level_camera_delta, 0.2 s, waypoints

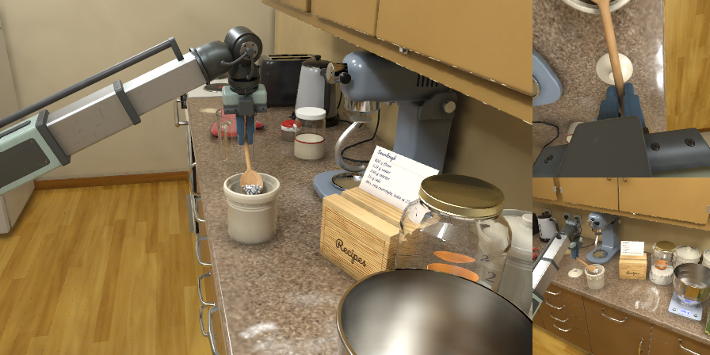R -44 379 1062, 1 99 15, -99 3 -12, 10. Camera 552, 1 41 91, 100 -1 0

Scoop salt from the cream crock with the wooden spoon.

R495507504490497498490
